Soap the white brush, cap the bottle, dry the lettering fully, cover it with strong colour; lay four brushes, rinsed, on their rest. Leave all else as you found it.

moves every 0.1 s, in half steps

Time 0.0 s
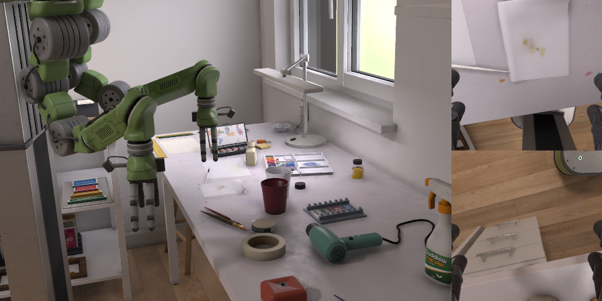C516 R444629571500600500496500600126t518426647i518574647m482574647r482426647e391592621 L478632706500600500504500400126t518574647i518426647m482426647r482574647e404585717

R499498501 L499498501
hold
R497500500
L497500500
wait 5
R500498503 L499498501
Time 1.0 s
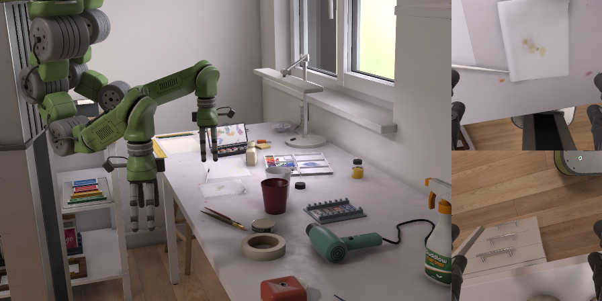C516 R444630571500600500496500600126t518426647i518574647m482574647r482426647e391592621 L478632706500600500504500400126t518574647i518426647m482426647r482574647e404585717

R508498506503496494500t500506500i500494500m500494500r500506500 L500496508497498503500
R521500510507492490500t500512500i500489500m500489500r500511500e504498496 L503492520493492504500
R540500520514486483500i500489500m500489500r500511500e507492493 L510486538487486510500e507496504
R558500533518482476500t500509499i500489499m500489499r500511499e510500490 L517482557482482513500e538480518
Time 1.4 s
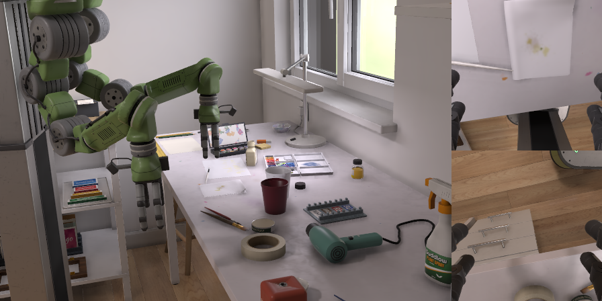C516 R449630573507600506490495599111t518437647i518564647m482564647r482436647e392592620 L479630710496600495509495401126t518574647i518426647m482426647r482574647e406583719

R569502547520476472500t500506500i500489500m500489500r500511500 L521478578477476514500
R573502562520472472500t500505500i500489500m500489500r500511500 L524470595476472513500
R571500579517472477500t500506500i500488500m500488500r500512500 L524468609476470507500
R561498592514472483500t500507500i500489499m500489499r500511499 L521466617477468503500
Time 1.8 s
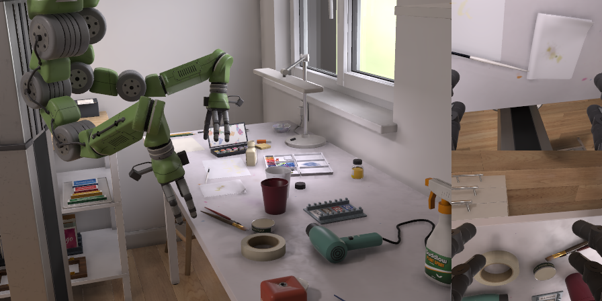C516 R465630587522595523469485594091t518444647i518551647m482551647r482449647e394595618 L484624729490596475530479407126t518574647i518426647m482426647r482574647e416577727

R545498602510472490500t500508500i500489494m500489494r500511494 L518466620479468496500
R534498610506474497500t500508500i500488488m500488488r500512488 L514468622483470489500
R520498613501476504500t500508498i500487485m500487485r500513485 L503470619486470486500
R508498613497478511500t500509495i500489489m500489489r500511489 L496468615489470486500
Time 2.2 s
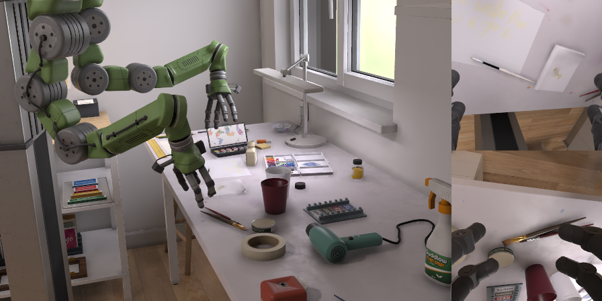C516 R473630610518594530451482585065t518454646i518535636m482535636r482465636e395597619 L488617755504591460549463421126t518574647i518426647m482426647r482574647e421573740

R498498612497480517500t500509491i500489494m500489494r500511494 L487468615492470489500
R493498606496480518500t500510488i500490498m500490498r500510498 L480470613494468492500
R484498603496480518500t500511489i500495500m500495500r500505500 L470470612494466494500
R476498603494480517500t500510493i500495500m500495500r500505500 L463470610496466496500
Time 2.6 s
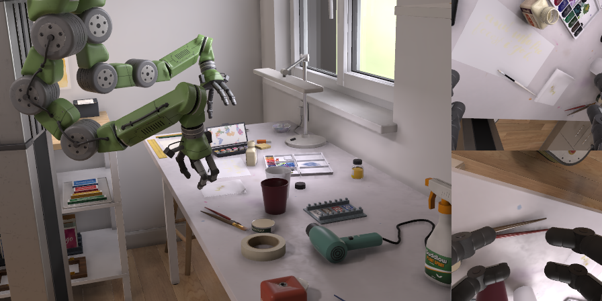C516 R472630634501596528442478578040t518467634i518523630m482523630r482477630e398595621 L485611780520588457564455438126t518574647i518426647m482426647r482574647e419570753

R466500599493478516500t500508496i500497500m500497500r500503500 L459470600497468497500
R457500596493478513500t500508499i500497500m500497500r500503500 L460474588499470499500
R448500592494476508500t500507500 L469480562499478499500
R438502585494474506500 L479486538500486500500
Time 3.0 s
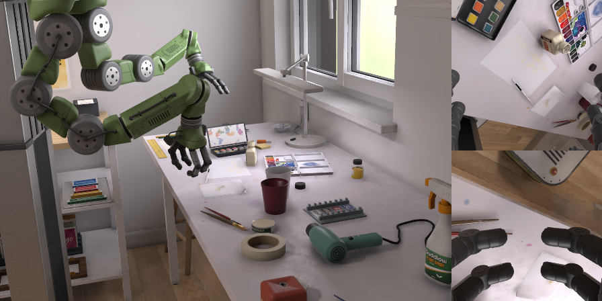C516 R463631656487597520431477569027t518477631i518521631m482521631r482479631e399592623 L477606800531586460575452454126t518574647i518426647m482426647r482574647e416568762

R428504578494472500500t500500499i500497499m500497499r500503499 L489492517
R421504571494472497500t500504497i500491496m500491496r500509496
R415504562494472494500t500500499i500498499m500498499r500502499
R411506555493470490500t500501501i500502501m500502501r500498501
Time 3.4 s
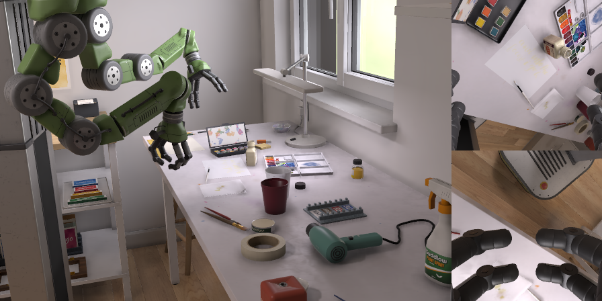C516 R446632671486598511418482554018t518481629i518515628m482515628r482485628e394593623 L476605802531587461576452456126t518574647i518426647m482426647r482574647e415567763

R407506548493470487500
R405506541493472487500t500500501 L497498497500498500500
R411506532494474486500
R422506524496478487500
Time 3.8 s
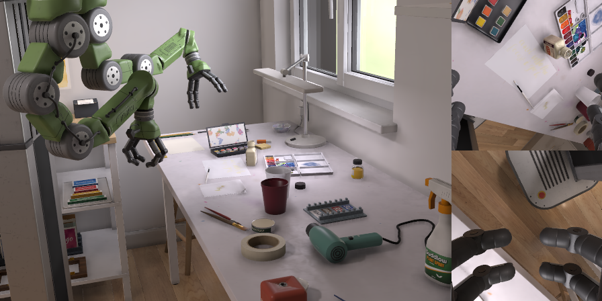C516 R427633681495600503407495536023t518480631i518519630m482519630r482481630e389596618 L476605802532587461576453456126t518574647i518426647m482426647r482574647e415567763

R443504514496484490500
R463504508497490494500
R480502503499494499500
hold
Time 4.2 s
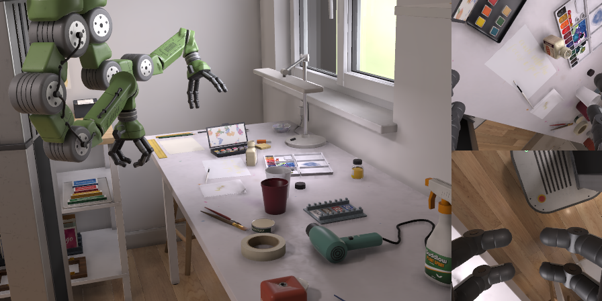C516 R418634683501600500404501528023t518480631i518519630m482519630r482481630e389596616 L476605802532587461576453456126t518574647i518426647m482426647r482574647e415567763

hold
R500498497
hold
hold
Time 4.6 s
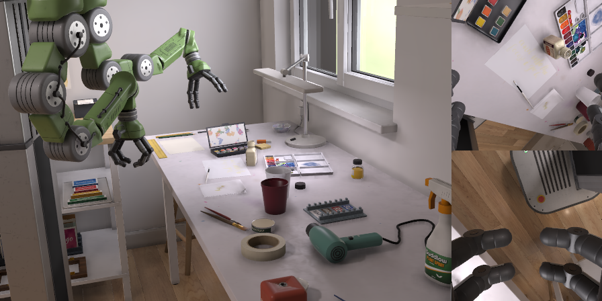C516 R418634683500600500404500528023t518480631i518519630m482519630r482481630e389596616 L476605802532587461576453456126t518574647i518426647m482426647r482574647e415567763

L497496497
R497498497
L497496497
hold
hold
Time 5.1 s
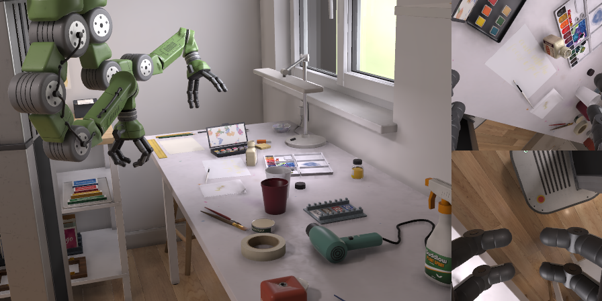C516 R418634683500600500404500528023t518480631i518519630m482519630r482481630e389596616 L476605802532587461576453456126t518574647i518426647m482426647r482574647e415567763

hold
B502501501
B509502504
B520504509
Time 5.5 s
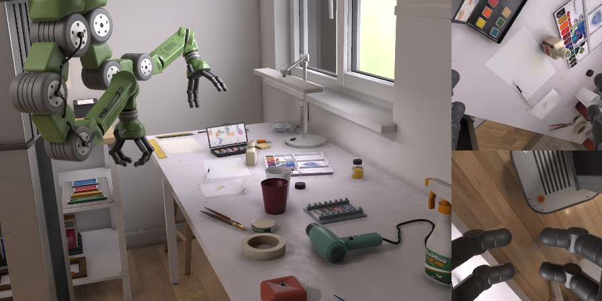C516 R419634684501600500404501527023t518480631i518519630m482519630r482481630e390596617 L476604803532586462576452457126t518574647i518426647m482426647r482574647e416567764

B530507515
B539509519
B546511522
B551513524
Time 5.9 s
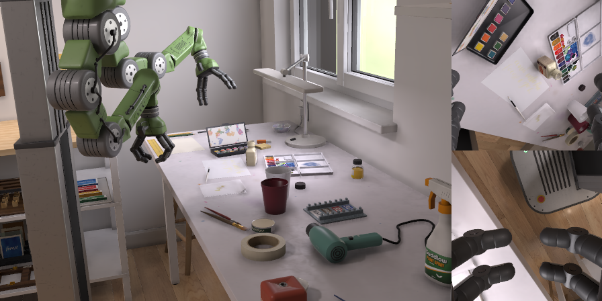C516 R437634692500600500402500521023t518480631i518519630m482519630r482481630e409596623 L486604815534587464579452462126t518574647i518426647m482426647r482574647e427567771

B554514526
B556514527
L497498497 B556514528
B553513526
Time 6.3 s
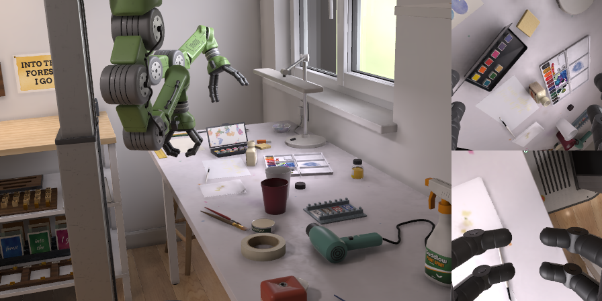C516 R459634706500600500401500513023t518480631i518519630m482519630r482481630e437596633 L498605832537587466582453468126t518574647i518426647m482426647r482574647e442567783

B550512524
B544510521
B537509518
B528507514
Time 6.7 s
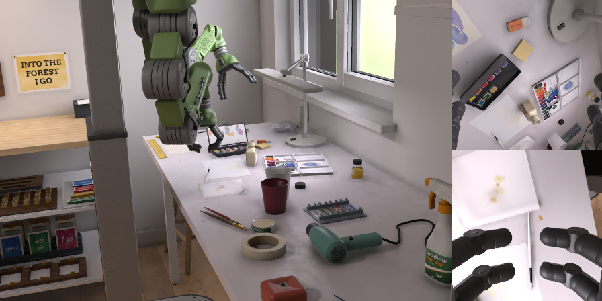C516 R475634716500600500400500507023t518480631i518519630m482519630r482480630e458596643 L507605845539587469584453473126t518574647i518426647m482426647r482574647e454567793

B518504509
B508501504
hold
hold
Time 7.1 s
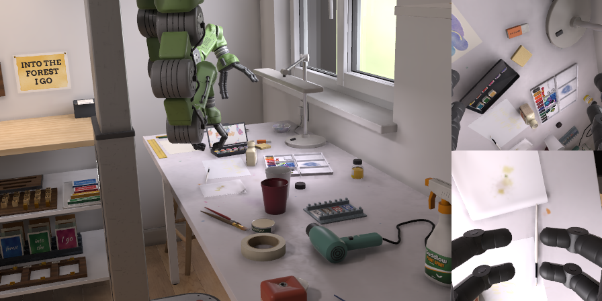C516 R477634718500600500400500505023t518480631i518519630m482519630r482480630e464596646 L507604847540587469584452474126t518574647i518426647m482426647r482574647e457567795

hold
hold
hold
hold
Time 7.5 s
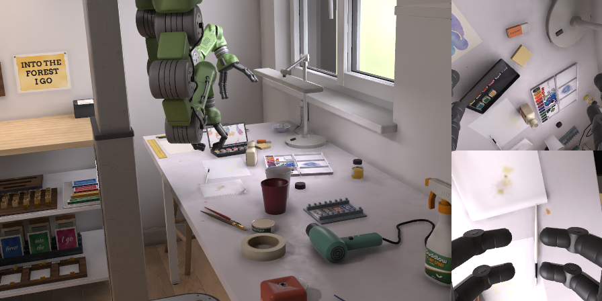C516 R477634718500600500400500506023t518480631i518519630m482519630r482480630e464596646 L507605847539587469584453474126t518574647i518426647m482426647r482574647e457567795

hold
hold
R496506501
R496514510
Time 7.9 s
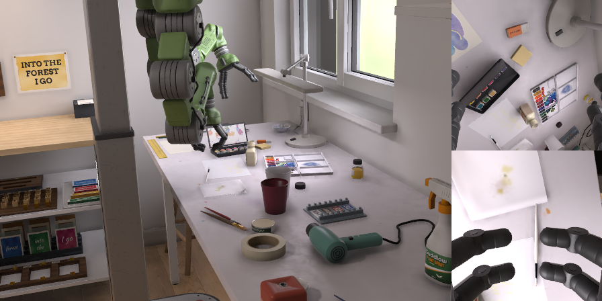C516 R477635719500600500400500506023t518480631i518519630m482519630r482480630e464596647 L507604847539587469584452474126t518574647i518426647m482426647r482574647e457567795

R494524517e503506511
R493532521
R493536521
R493534521
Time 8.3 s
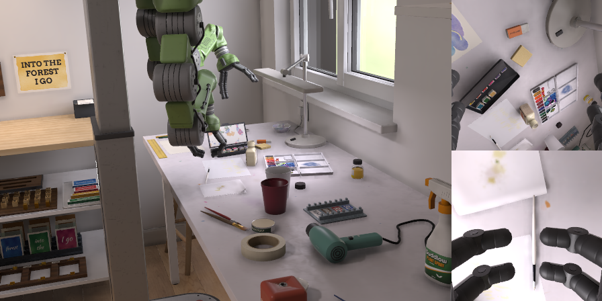C516 R476642724500600499400500506023t518480631i518519630m482519630r482480630e464599650 L507605847539587469584453474126t518574647i518426647m482426647r482574647e457567795

R491532520
R491530520
R493528518
R494526517
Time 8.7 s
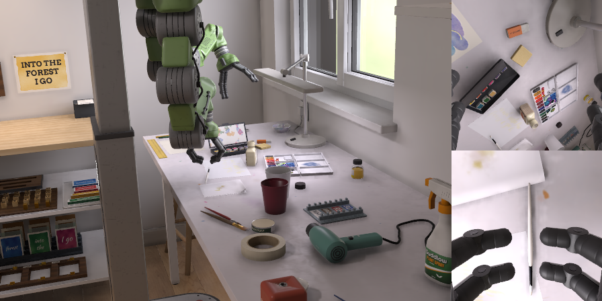C516 R474649728500600499400500506023t518480631i518519630m482519630r482480630e465602653 L507605847539587469584453474126t518574647i518426647m482426647r482574647e457567795

R494520511
R497512506
R499506501
hold
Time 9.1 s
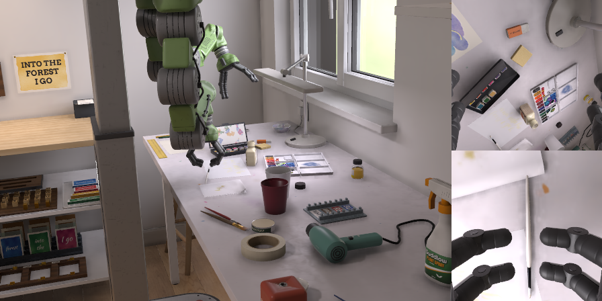C516 R474651730500600500400500506023t518480631i518519630m482519630r482480630e465603655 L507605847539587469584453474126t518574647i518426647m482426647r482574647e457567795

hold
R499502499
R499508501
R499516504
R497524506501500501500
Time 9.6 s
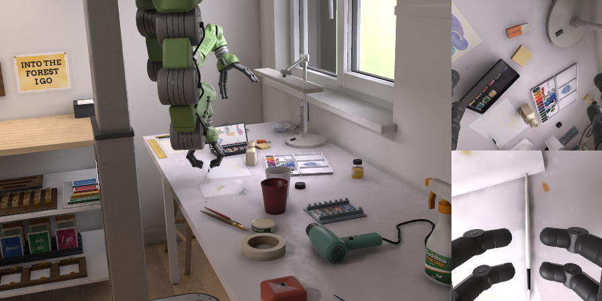C516 R474653731500600499400500506023t518480631i518519630m482519630r482480630e465603655 L507605847539587469584453474126t518574647i518426647m482426647r482574647e457567795

R497526508
R499528510
R499528510
R499526507
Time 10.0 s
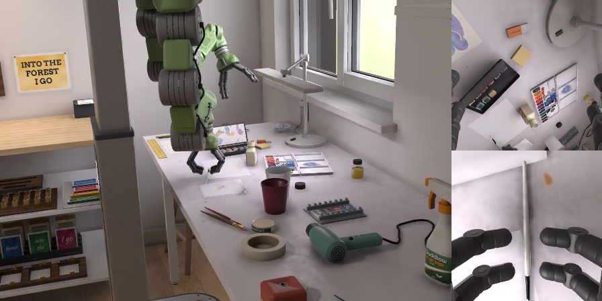C516 R474660733500600500400500505023t518480631i518519630m482519630r482480630e465605657 L507605847539587469584453474126t518574647i518426647m482426647r482574647e457567795

R499518504
R499510501
hold
R499500499
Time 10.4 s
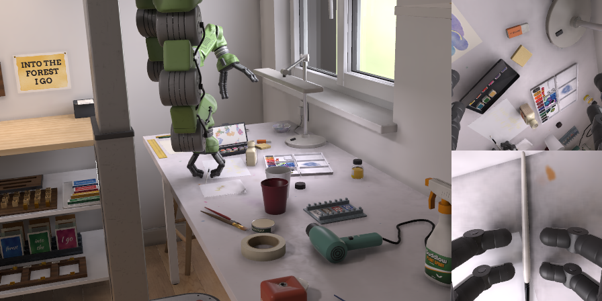C516 R474663734500600500400500505023t518480631i518519630m482519630r482480630e465605658 L507605847539587469584453474126t518574647i518426647m482426647r482574647e457567795

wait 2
R499500499
R500504497
R500506497
R499506499
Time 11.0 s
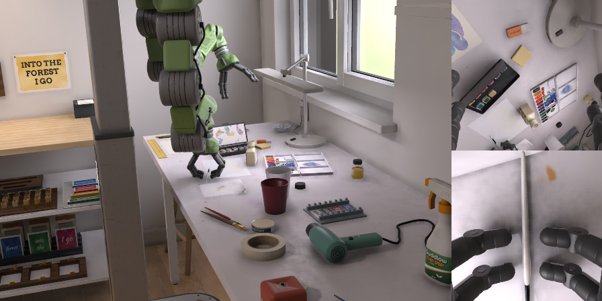C516 R474664734500600500400500506023t518480631i518519630m482519630r482480630e465606657 L507605847539587469584453474126t518574647i518426647m482426647r482574647e457567795

R499506499
R499506499
R499506499
R499500499
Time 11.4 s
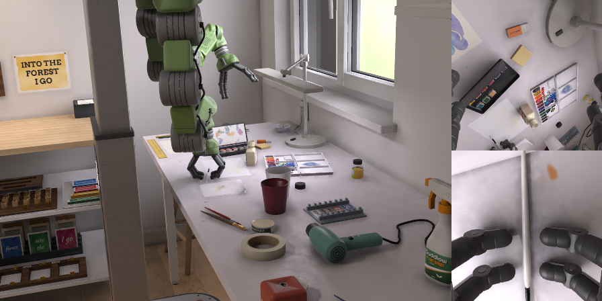C516 R474664734500600500400500505023t518480630i518519630m482519630r482481630e465606658 L507604847539587469584453474126t518574647i518426647m482426647r482574647e457567795

Rr500499501
hold
hold
Rr500498501
hold
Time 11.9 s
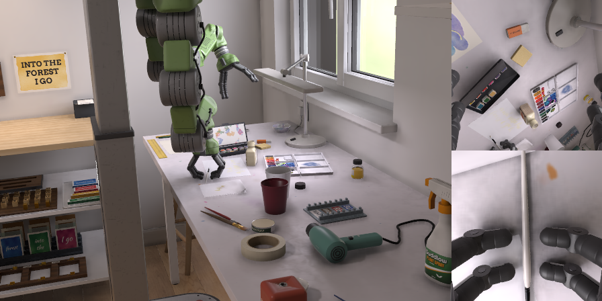C516 R474664735500600500400500505023t518480630i518519630m482519630r482481630e465606658 L507605847539587469584453474126t518574647i518426647m482426647r482574647e457567795

Rt500501501i500499500m500499500r500500501
R500500497t500505500i500495500m500495500r500504500
hold
Rt500504500i500495500m500495500r500505500
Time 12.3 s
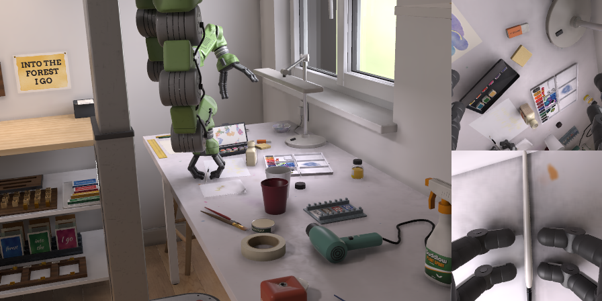C516 R474664734500600500400500505016t518484630i518516630m482516630r482483630e465606658 L507605847539587469584453474126t518574647i518426647m482426647r482574647e457567795

Rt500503500i500495500m500495500r500504500
Ri500495500m500495500r500504500
R499502499t500503500i500495500m500495500r500504500
Rt500503500i500495500m500495500r500504500
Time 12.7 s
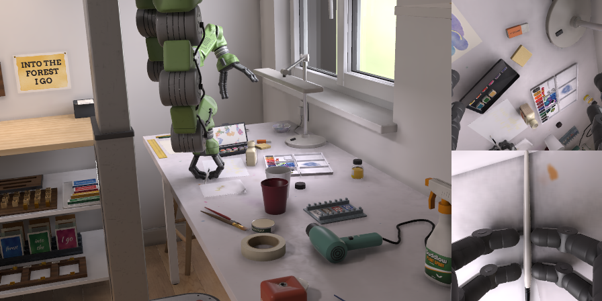C516 R474664734500600500400500505008t518487630i518511630m482512631r482487630e465606658 L507605847539587469584453474126t518574647i518426647m482426647r482574647e457567795

Rt500503500i500495500m500495500r500504500
Rt500504500i500495500m500495500r500504500
Rt500500499i500498499m500498499r500501500
R500502497t500508495i500486491m500485491r500514492
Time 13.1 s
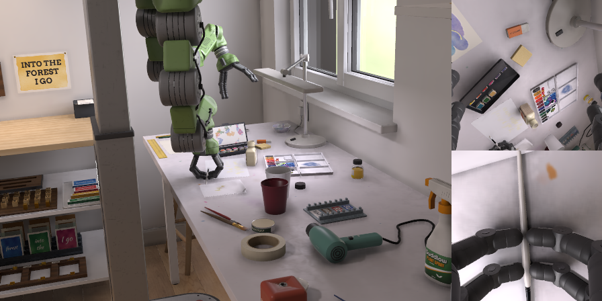C516 R474664735500600500400499505002t518489631i518508631m482510631r482489631e465606658 L507605847539587469584452474126t518574647i518426647m482426647r482574647e457567795

Rt500509494i500485490m500484490r500515491
Rt500506497i500490494m500489494r500511494
Rt500507497i500489494m500489494
Rt500507496i500488493m500488493r500512493
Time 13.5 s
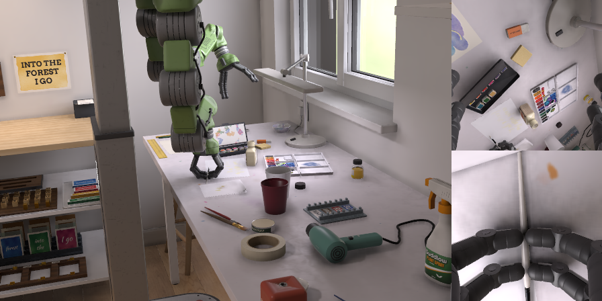C516 R474664735500600500400500505001t518490630i518507630m482508630r482490630e465606658 L507605847539587469584453474126t518574647i518426647m482426647r482574647e457567795

Rt500508496i500487492m500487493r500513493
Rm500487492r500514492
Rt500509495i500486491m500486491r500515491
hold
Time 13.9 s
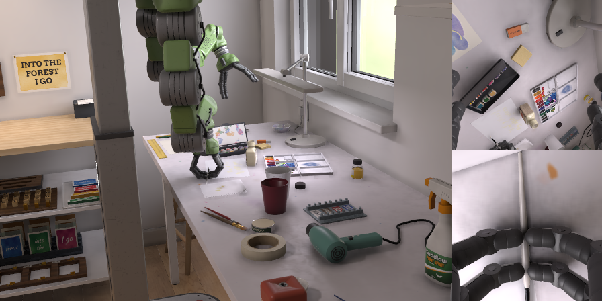C516 R474664735500600500400500505001t518490630i518507630m482508630r482490630e465606658 L507605847539587469584453474126t518574647i518426647m482426647r482574647e457567795

Rt500510494i500484489m500484490r500516490
hold
Rt500510493i500483488m500483489r500518489
hold
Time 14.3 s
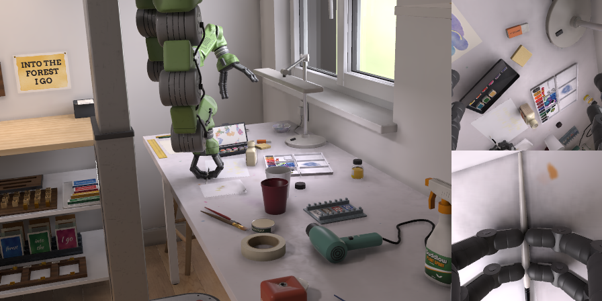C516 R474664735500600500400500505000t518490630i518507630m482508630r482490630e465606658 L507605847539587469584453474126t518574647i518426647m482426647r482574647e457567795

Rt500511493i500482488m500482488r500519488
Rt500512492i500481487m500481487r500519487
hold
Rt500513491i500480485m500480486r500521486
